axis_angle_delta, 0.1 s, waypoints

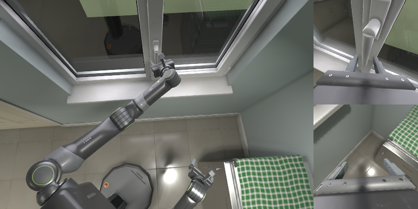R 540 -255 1073, 57 0 -82, 0 -100 0, 110. L 791 302 1278, 36 75 -55, 90 -43 1, 46. Camera 399 -37 2101, 24 20 -95, 66 -75 0

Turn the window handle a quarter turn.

right position: 0.0 -0.1 0.0; rotation: -0.16 0.99 -0.05 0.5
left position: 0.0 0.2 -0.2; rotation: -0.07 0.51 0.86 0.5
